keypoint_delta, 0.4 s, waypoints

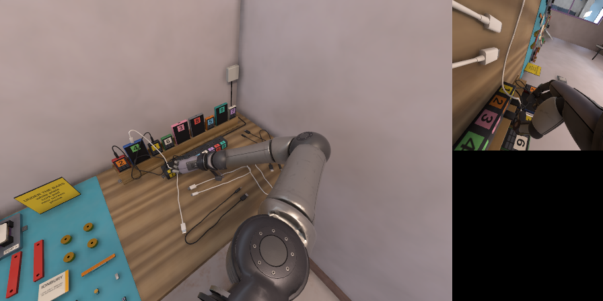R -188 575 468, -58 51 64, -79 -15 -59, 12, tips 14 22 91, 14 57 91, 5 37 62, -8 34 55. Base. Head -63 46. Camera 1493, 0 72 69, 100 0 0

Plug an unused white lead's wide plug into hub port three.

R516463499503561433509539466t500500500i500500500m500500500r500500500 B500500500
